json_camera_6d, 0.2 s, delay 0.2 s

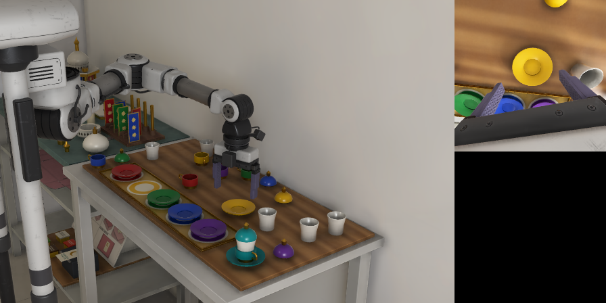R 22 98 1692, -2 93 36, 83 21 -51, 104. Base. Camera 1555, 1 -93 -37
{"arm": {"position": [0.022, 0.098, 1.692], "rotation": [0.553, -0.294, 0.779, 0.833, 0.215, -0.510], "gripper": 0.104}, "base": [0.000, 0.000, 0.000]}

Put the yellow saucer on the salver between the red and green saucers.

{"arm": {"position": [0.031, 0.100, 1.695], "rotation": [0.554, -0.301, 0.777, 0.833, 0.211, -0.512], "gripper": 0.104}, "base": [0.000, 0.000, 0.000]}
